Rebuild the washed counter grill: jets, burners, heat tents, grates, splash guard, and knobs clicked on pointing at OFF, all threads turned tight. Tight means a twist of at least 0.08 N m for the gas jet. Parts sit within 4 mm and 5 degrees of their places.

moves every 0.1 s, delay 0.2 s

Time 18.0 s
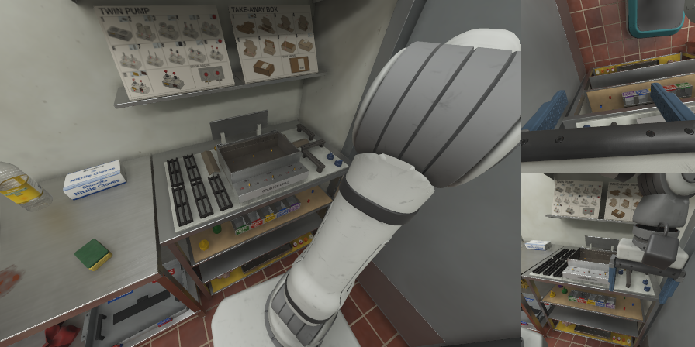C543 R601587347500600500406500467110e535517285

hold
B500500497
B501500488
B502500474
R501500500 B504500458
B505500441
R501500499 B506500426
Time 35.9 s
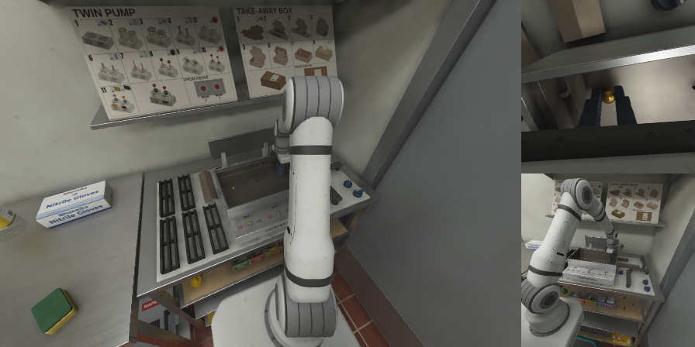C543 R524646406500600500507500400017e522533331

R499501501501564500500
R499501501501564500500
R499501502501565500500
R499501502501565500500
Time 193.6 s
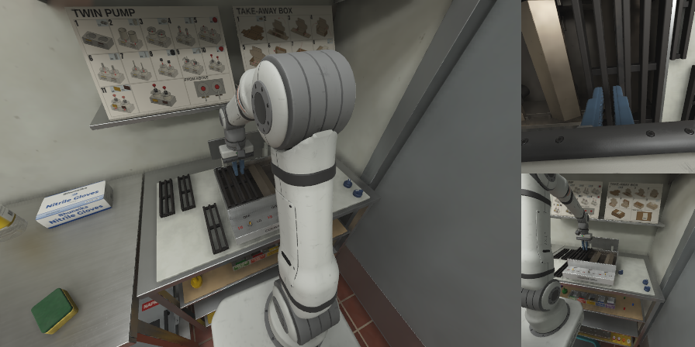C543 R479619379500600500407500463013e510520302

R449504501502500501500
R442513502502500501500
R440520503502500501500
R441527506502500501500
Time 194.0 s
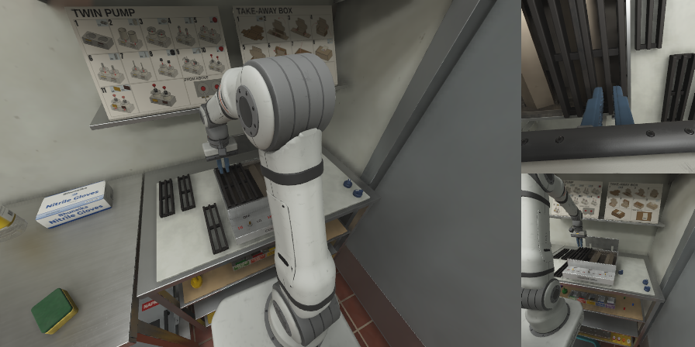C543 R460620380499600503407500463013e503522305

R442533508502500501500
R444537511
R446538513
R450534515499500500500
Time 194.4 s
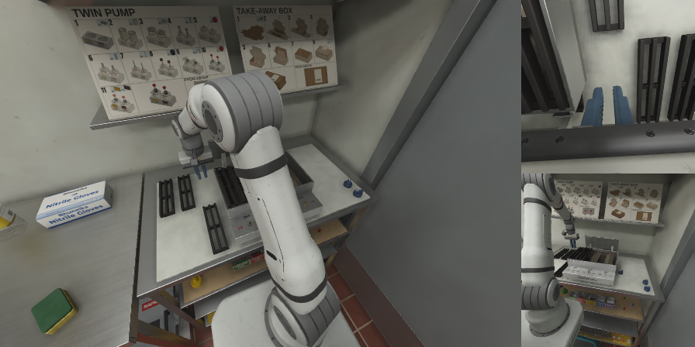C543 R437632383499600505407500463013e488531315

R456528515497500500500
R465520514496500499500
R474513512497500499500
R484507508498500499500
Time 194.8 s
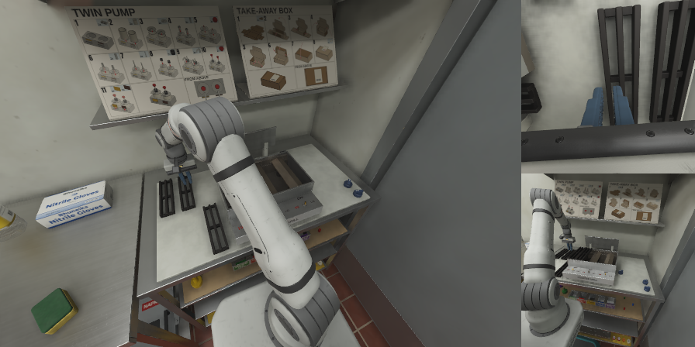C543 R419643389500600502407500464013e474544326

hold
hold
hold
hold
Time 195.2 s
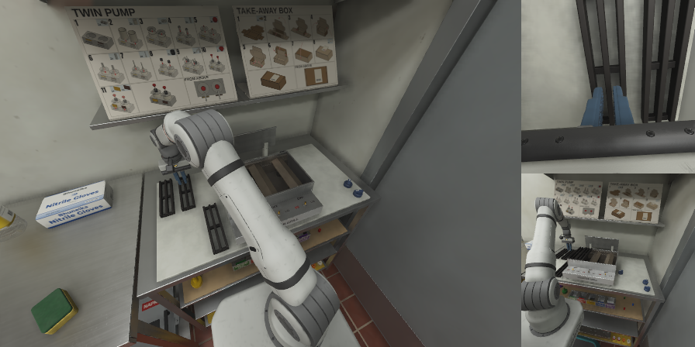C543 R415645391501600500407500463013e471549328

R500507501
R500514501
R500519501
R500519500
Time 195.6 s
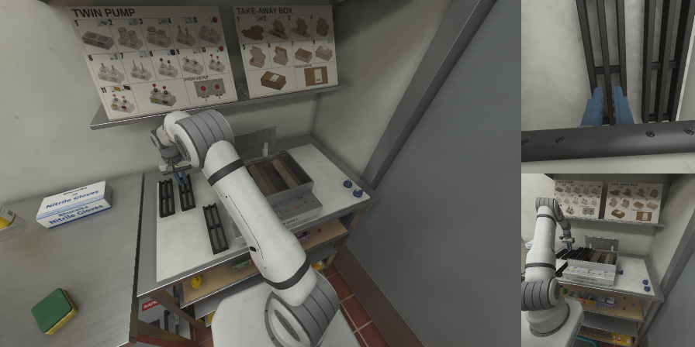C543 R415648392500600500407500463013e470550329

R500516500
R500512500
R500506500
R501503499500500501487
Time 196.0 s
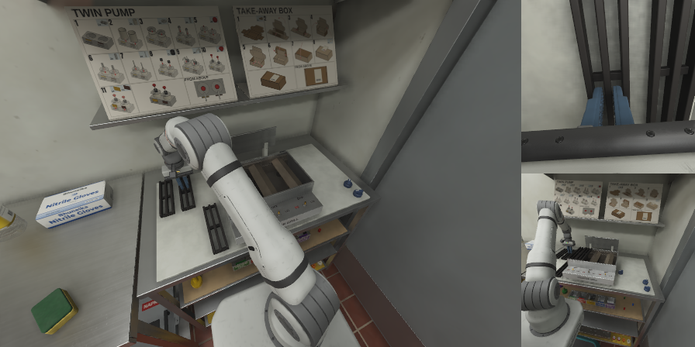C543 R415654392500600500407500464013e469552331

R500501500
R500500500500500500500
hold
R500498500
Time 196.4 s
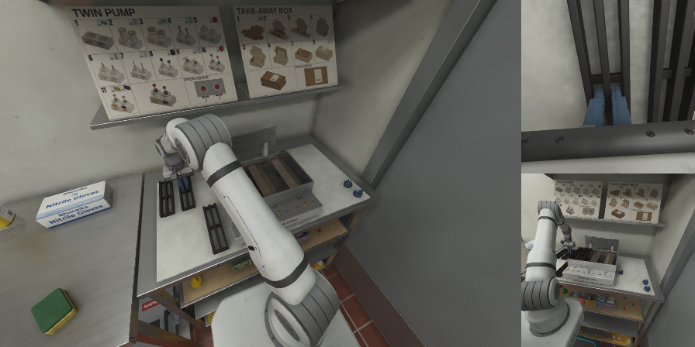C543 R415655392500600500407500463009e469553331

R502491499
R505481497501500500500
R514469493502500501500
R525460488503500502500
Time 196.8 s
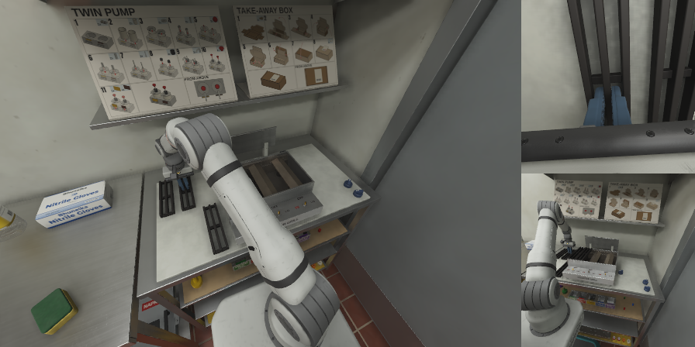C543 R416653391500600500407500463009e471551329

R537455484502500501500
R544452484501500500500
R549452486499500499500
R552453489497500498500
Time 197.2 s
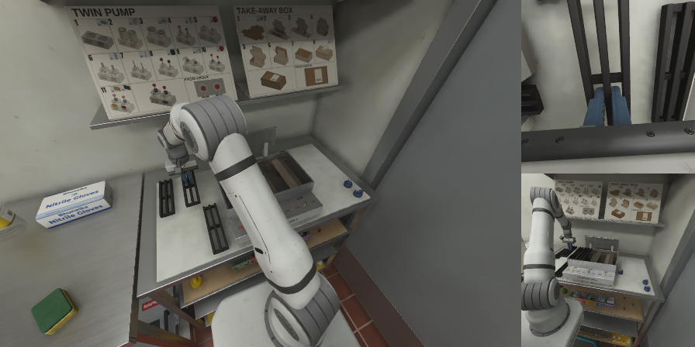C543 R429637386498600504407500463009e482536320

R556458493496500498500
R558465497496500498500
R563476500
R566485503498500499500
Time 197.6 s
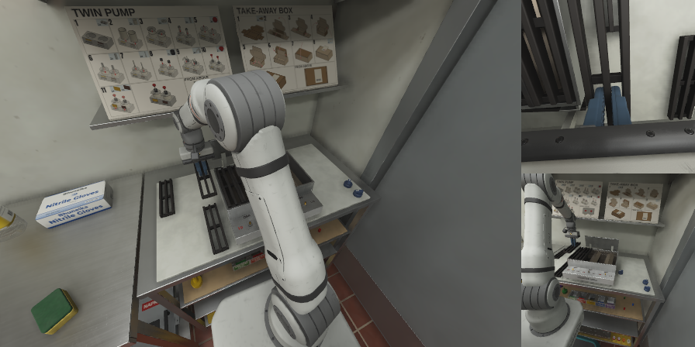C543 R450622382500600500407500463009e496526311

R569493504
R567498505
R560503504
R551505504500500500500
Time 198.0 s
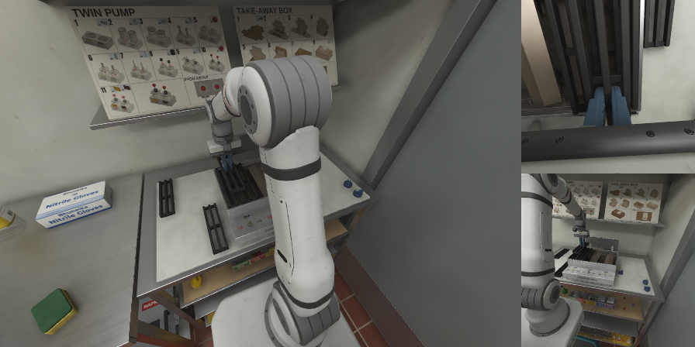C543 R476619383500600499407500463009e508521305

R538505503
R527503502
R514501501
hold
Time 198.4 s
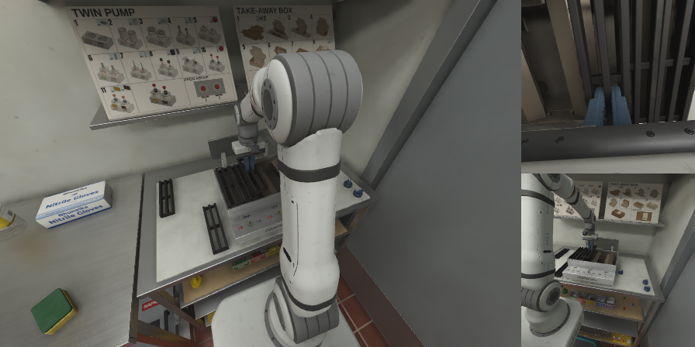C543 R492621384499600500407499463009e513520304

R501498500
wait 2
R502503500
R503508500
R503512500
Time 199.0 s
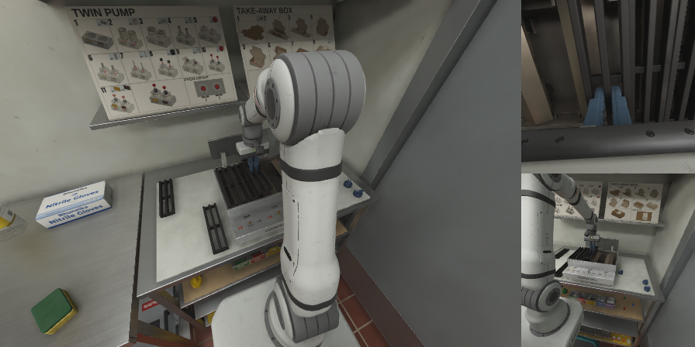C543 R494622384500600500407500463009e514521305

R501511499
R499508498
R497504498
hold
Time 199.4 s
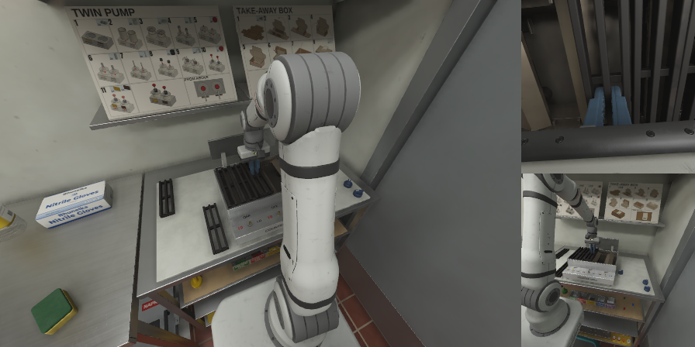C543 R495627384500600500407500463009e513521307

hold
hold
R500500500500500500510
R500500500500500500504
R500498499
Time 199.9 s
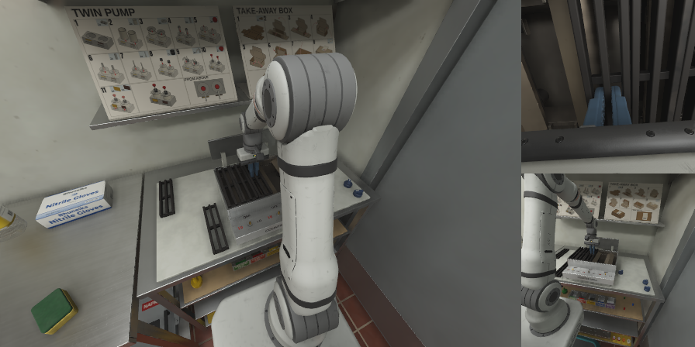C543 R494628384500600500407500463009e513522307

R500490499
R500481499
R498475498
R495475496
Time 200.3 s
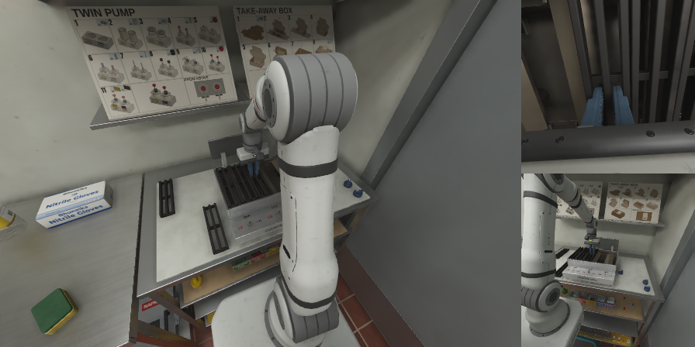C543 R494626384500600500407500463013e513521306

R487480489
R477486482
R466494472
R459500466
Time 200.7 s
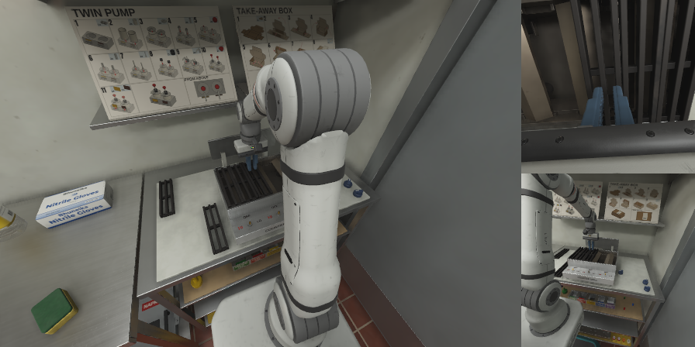C543 R490617381500600500407500463013e513519300

R454506462
R452511460
R455517461
R459524463
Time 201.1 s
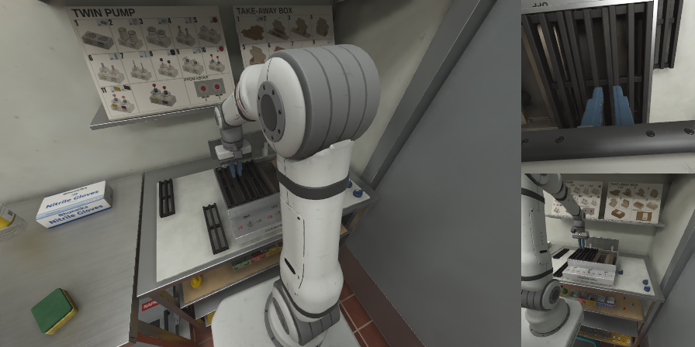C543 R474618368500600500407500463013e510518294

R465532466
R469538468
R475538472
R481535476
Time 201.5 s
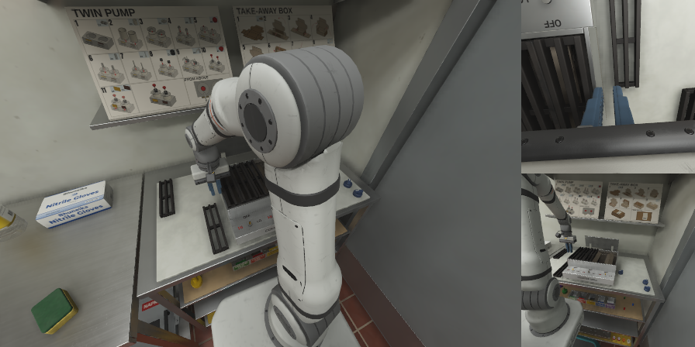C543 R458628354500600500407500463013e505519294

R487528483
R491520488
R495510494
R499504497500501500500
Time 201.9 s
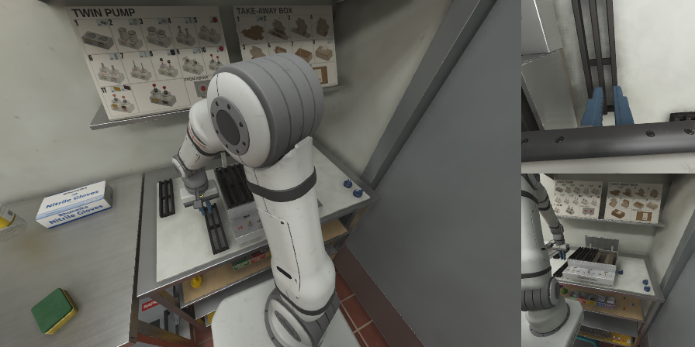C543 R451641345500600500407500463013e498521296

R500500500
hold
hold
hold
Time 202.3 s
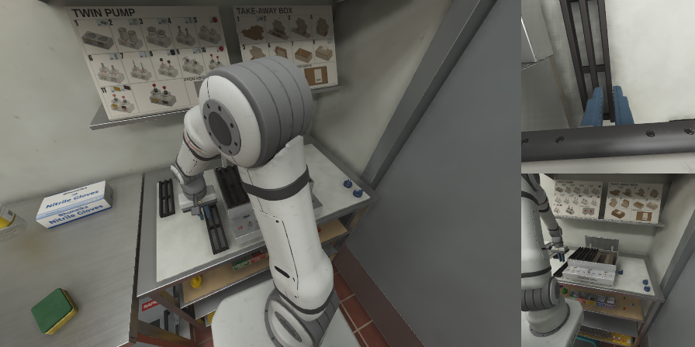C543 R450643344500600500407500464013e498521297

R500508500
R500517500
R500524500
R500524500
R500520500
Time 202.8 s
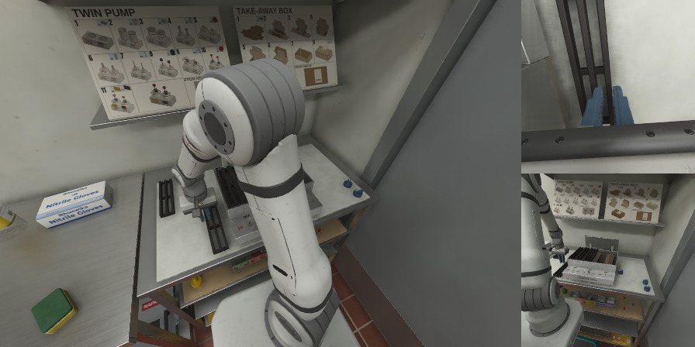C543 R450648344500600500407500464013e495522300

R500515500
R500509500
R500504500500500500487
R500501500
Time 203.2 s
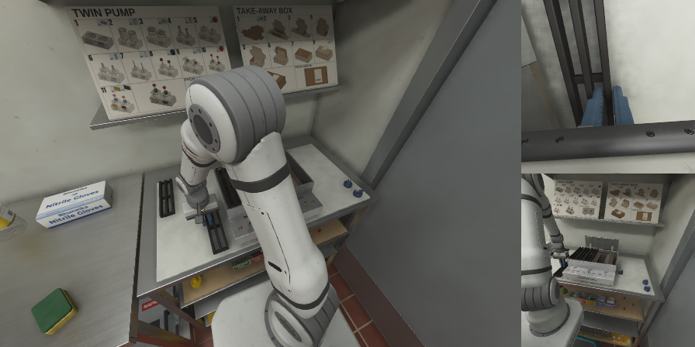C543 R450655344500600500407500464013e491525303

hold
hold
R501499500500500500500
R501491500
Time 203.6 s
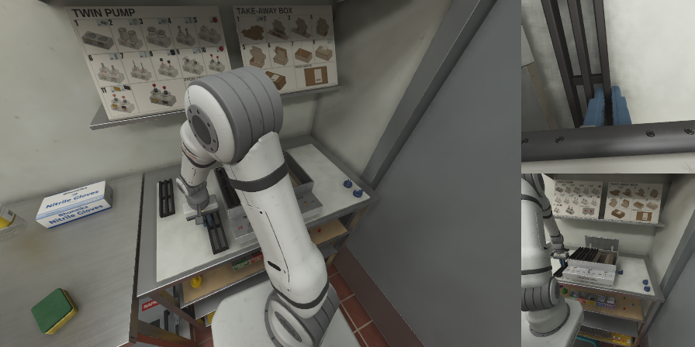C543 R450655344500600500407500464009e491525303

R501481501
R501467502
R501455504
R503445508500501499500
R507442512499501498500
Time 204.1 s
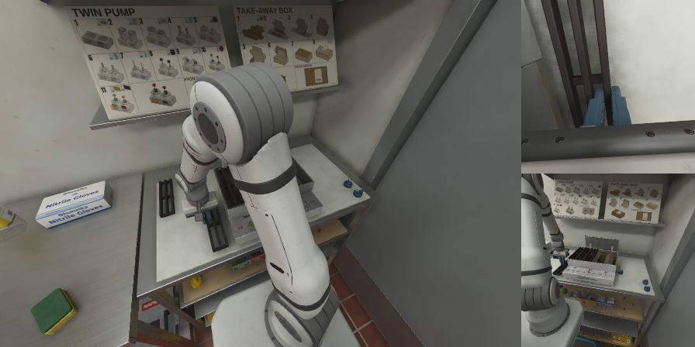C543 R450647345500600500407500464009e497521298

R512448515
R517456517500500498500
R526466521
R535473525
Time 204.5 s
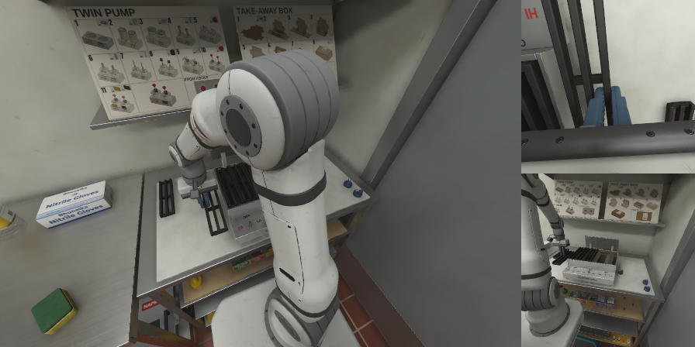C543 R454627350501600499407501465009e506518291

R544482531
R550488535
R554494536501499499500
R556498536
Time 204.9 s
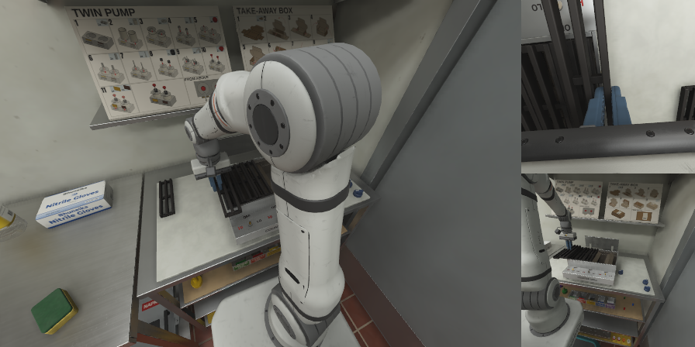C543 R468618360501600499407501464009e511517291

R556500535500500500500
R556502536
R555503536
R555504535500500499500
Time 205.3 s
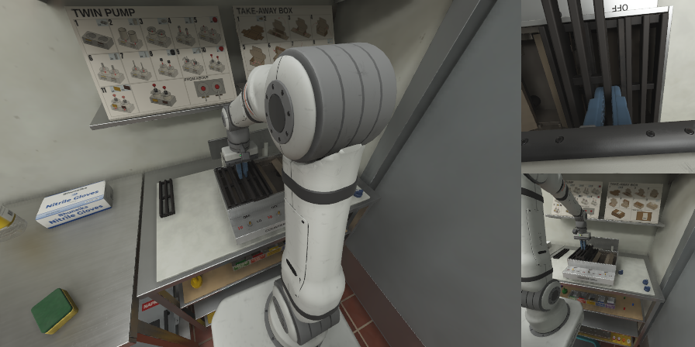C543 R490617374500600499407500464009e515518296

R554504534
R553505533500500500500
R547504530
R540503526
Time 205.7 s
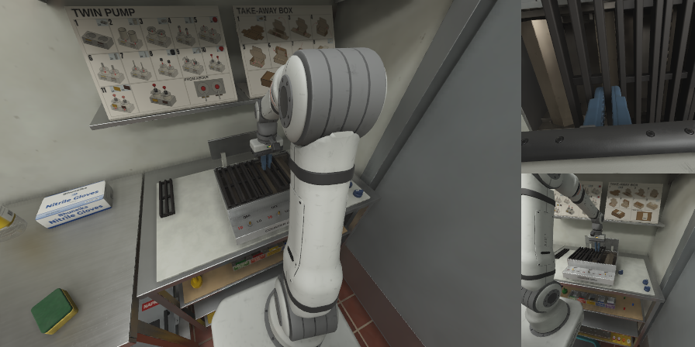C543 R512620387500600499407500463009e519521306

R530501519
R521501513
R511499507
hold
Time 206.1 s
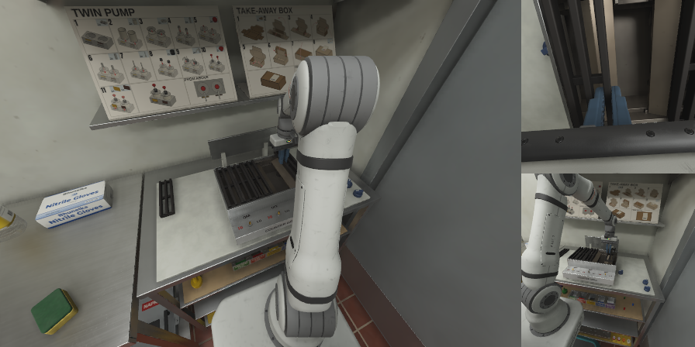C543 R526621396499600499407499463009e523524313

hold
hold
hold
R499503499
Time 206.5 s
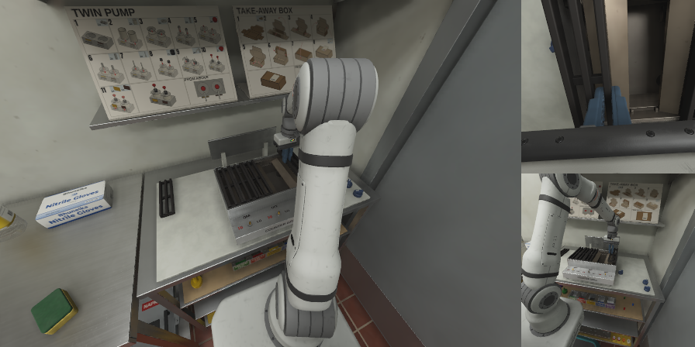C543 R528622397499600500407499464009e524524314

R497508499
R497512499
R499511499
R501508499
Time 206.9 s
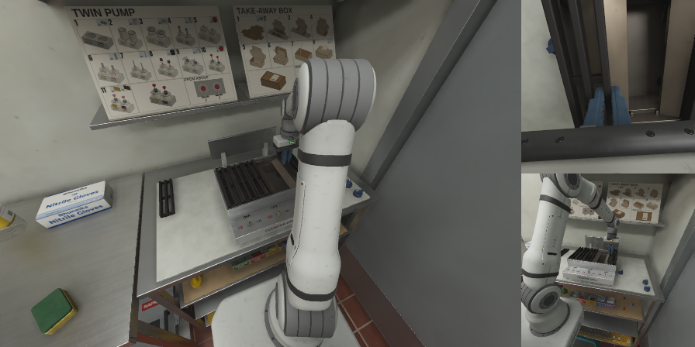C543 R527625397499600500407499464009e523524315

R503504500
hold
hold
hold
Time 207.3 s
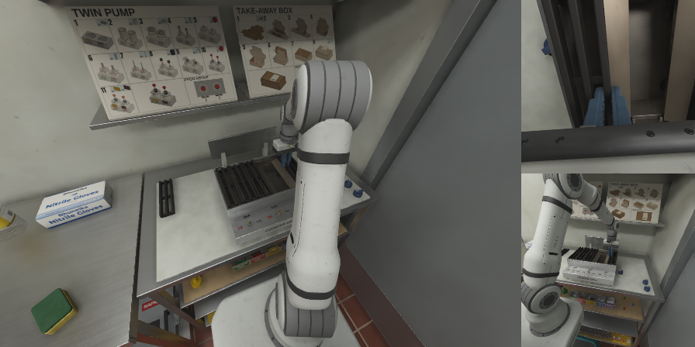C543 R528628398500600500407499464009e524525317

R500501499500500500510
R500501499500500500504
R500499499
R500490499
R500480500
R498474500
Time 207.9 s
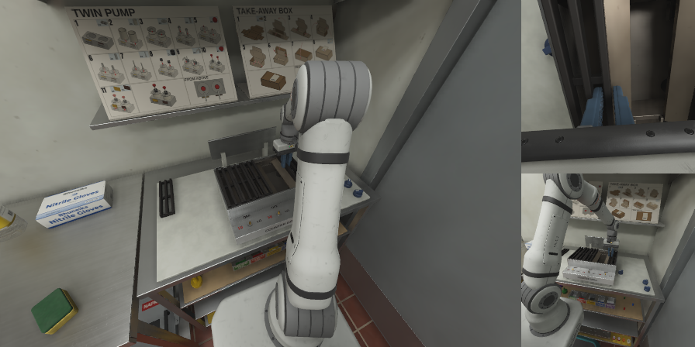C543 R528628397500600500407500464013e524525316

R493474498
R481478496
R468483494
R454490492501500500500
